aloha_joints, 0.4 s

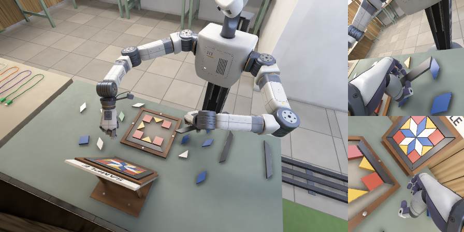R joints 78 42 -71 70 84 -61 -10, 704 -249 43, -1 0 -100, 83 56 -1, 23, tips 16 20 106, 17 73 107, 6 44 74, -10 40 66, -21 39 60. L joints 83 33 -80 92 120 -85 -72, 470 65 55, -1 1 -100, 65 76 0, 10, tips 19 -29 107, 18 -63 109, 6 -45 63, -10 -42 56, -22 -42 51. Torso joints 609. Base. Camera 972 234 786, -54 -31 -78, -53 85 3
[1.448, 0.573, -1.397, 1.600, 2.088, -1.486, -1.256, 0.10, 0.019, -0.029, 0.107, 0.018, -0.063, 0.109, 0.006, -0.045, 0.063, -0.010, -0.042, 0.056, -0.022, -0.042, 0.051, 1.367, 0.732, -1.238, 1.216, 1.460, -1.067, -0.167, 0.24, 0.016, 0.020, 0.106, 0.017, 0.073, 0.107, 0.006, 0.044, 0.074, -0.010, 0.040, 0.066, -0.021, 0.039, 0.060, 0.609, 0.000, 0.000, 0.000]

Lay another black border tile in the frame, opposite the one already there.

[1.481, 0.122, -1.428, 1.199, 2.092, -1.662, -1.541, 0.00, 0.019, -0.035, 0.103, 0.019, -0.056, 0.105, 0.006, -0.045, 0.063, -0.010, -0.043, 0.056, -0.021, -0.042, 0.051, 1.420, 0.646, -1.325, 1.101, 1.143, -1.049, 0.419, 0.23, 0.016, 0.021, 0.106, 0.017, 0.074, 0.107, 0.006, 0.044, 0.075, -0.010, 0.040, 0.067, -0.021, 0.040, 0.060, 0.610, 0.000, 0.000, 0.000]
